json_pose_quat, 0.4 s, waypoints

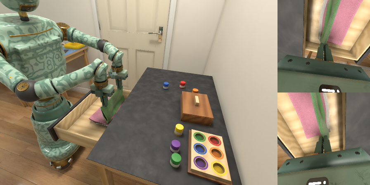R 601 -97 826, 1 0 -100, 100 2 1, 5. L 603 87 827, 3 1 -100, -100 -1 -3, 4. Base. Camera 954 -589 1298, -26 79 -56, 95 31 1
{"right": {"position": [0.601, -0.097, 0.826], "rotation": [0.006, 0.700, 0.714, 0.003], "gripper": 0.005}, "left": {"position": [0.603, 0.087, 0.827], "rotation": [0.012, -0.712, 0.702, -0.008], "gripper": 0.004}, "base": [0.000, 0.000, 0.000]}

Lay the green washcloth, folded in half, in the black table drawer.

{"right": {"position": [0.539, -0.097, 0.772], "rotation": [0.056, 0.700, 0.710, 0.056], "gripper": 0.000}, "left": {"position": [0.542, 0.085, 0.770], "rotation": [0.061, -0.709, 0.700, -0.057], "gripper": 0.000}}
